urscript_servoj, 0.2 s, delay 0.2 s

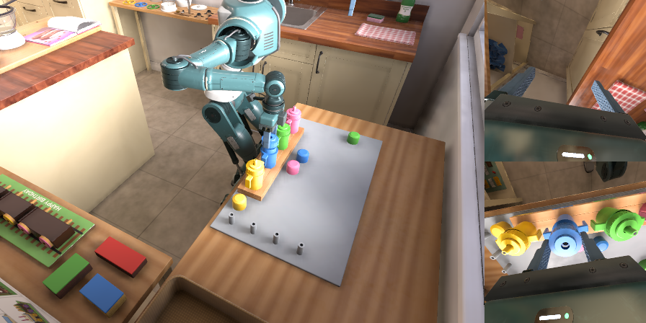R joints 84 112 -85 125 -88 88 -160, 248 -472 149, 0 1 -100, 11 99 1, 57. L joints -21 126 27 88 124 -92 14, 430 416 341, 0 0 -100, 0 100 0, 110. Torso joints 361. Base. Camera 400 -1276 791, -22 70 -68, 95 30 0
servoj([1.4625, 1.9562, -1.4870, 2.1873, -1.5382, 1.5360, -2.7951]) # right
rq_move(123) # right
servoj([-0.3697, 2.2070, 0.4690, 1.5415, 2.1574, -1.6034, 0.2477]) # left
rq_move(0) # left
set_torso([0.361])
set_base([0.000, 0.000, 0.0000])

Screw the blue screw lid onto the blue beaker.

servoj([1.4242, 1.9508, -1.5510, 2.1831, -1.5850, 1.4449, -2.7932]) # right
rq_move(142) # right
set_base([0.000, 0.000, 0.0001])
